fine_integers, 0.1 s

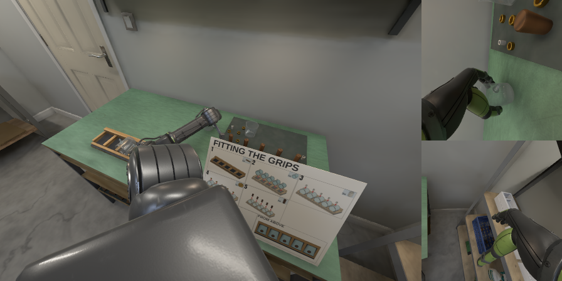R 506 -189 505, 0 0 -100, 100 0 0, 96, tips 15 -12 123, 21 106 124, 4 106 125, -13 107 122, -28 104 102. L 323 706 54, -23 62 -75, -94 -35 0, 53, tips 15 -12 125, 23 -80 126, 5 -80 125, -10 -41 59, -21 -40 53. Base. Head 66 46. Camera 55 75 615, 28 63 -72, 91 -41 0
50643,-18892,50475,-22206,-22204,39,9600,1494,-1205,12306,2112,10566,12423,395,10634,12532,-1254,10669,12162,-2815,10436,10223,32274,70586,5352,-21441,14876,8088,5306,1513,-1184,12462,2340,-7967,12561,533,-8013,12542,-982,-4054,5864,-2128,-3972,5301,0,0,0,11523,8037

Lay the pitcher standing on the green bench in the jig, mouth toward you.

50639,-18910,50478,-22210,-22207,22,9600,1492,-1200,12307,2113,10562,12425,393,10631,12533,-1256,10666,12164,-2816,10434,10224,31955,70733,8450,-21547,14773,8012,3820,1783,-4767,11576,2240,-6066,12161,526,-6173,12043,-989,-4118,5743,-2106,-4017,5196,7,4,1,11504,8034
